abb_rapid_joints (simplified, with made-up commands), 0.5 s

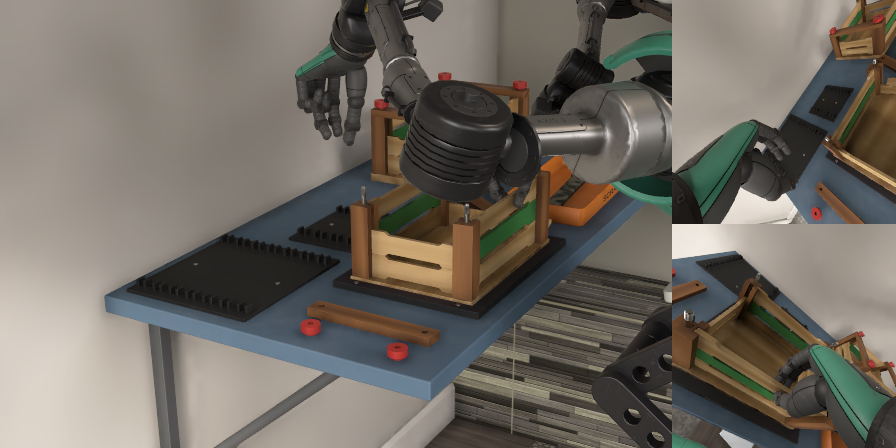R joints 116 31 -105 141 59 -91 113, 356 -29 115, 0 -3 -100, 100 -3 0, 7, tips 14 35 125, 23 56 125, 6 56 125, -10 39 58, -22 42 51. L joints 113 69 -81 117 87 -72 25, 504 204 258, 1 1 -100, -90 43 0, 26, tips 15 -26 124, 24 -68 125, 6 -67 126, -9 -40 66, -21 -39 60. Torso joints 194. Base. Camera -284 1435 667, 51 -79 -35, -84 -54 -3
T_ROB_R: MoveAbsJ [116.2,31.0,-104.7,140.9,59.5,-91.0,113.0], v10, fine, tool0;
T_ROB_R: g_MoveTo 6.5;
T_ROB_R: Set_thumb [13.9,34.7,124.7];
T_ROB_R: Set_index [23.3,56.0,124.7];
T_ROB_R: Set_middle [6.0,56.5,125.2];
T_ROB_R: Set_ring [-9.7,38.6,58.0];
T_ROB_R: Set_little [-21.9,41.9,50.9];
T_ROB_L: MoveAbsJ [112.6,69.0,-81.1,117.2,87.0,-72.0,24.9], v10, fine, tool0;
T_ROB_L: g_MoveTo 26.4;
T_ROB_L: Set_thumb [15.1,-26.1,124.3];
T_ROB_L: Set_index [23.6,-67.5,125.0];
T_ROB_L: Set_middle [5.9,-67.3,125.5];
T_ROB_L: Set_ring [-9.5,-40.2,65.8];
T_ROB_L: Set_little [-21.4,-39.0,59.8];
Set_torso [193.8];
Set_base [0.0,0.0,0.0];

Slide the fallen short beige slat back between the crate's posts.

T_ROB_R: MoveAbsJ [118.6,36.2,-100.8,140.0,63.0,-87.1,101.7], v80, fine, tool0;
T_ROB_R: g_MoveTo 44.5;
T_ROB_R: Set_thumb [14.8,16.3,124.2];
T_ROB_R: Set_index [23.4,77.4,124.9];
T_ROB_R: Set_middle [6.0,76.9,125.1];
T_ROB_R: Set_ring [-9.7,40.0,64.9];
T_ROB_R: Set_little [-21.4,39.8,56.8];
T_ROB_L: MoveAbsJ [112.6,68.9,-81.1,117.2,87.0,-72.1,25.0], v10, fine, tool0;
T_ROB_L: g_MoveTo 26.6;
T_ROB_L: Set_thumb [15.3,-26.0,124.3];
T_ROB_L: Set_middle [5.9,-67.5,125.6];
T_ROB_L: Set_ring [-10.3,-39.9,65.3];
T_ROB_L: Set_little [-21.2,-39.0,59.8];
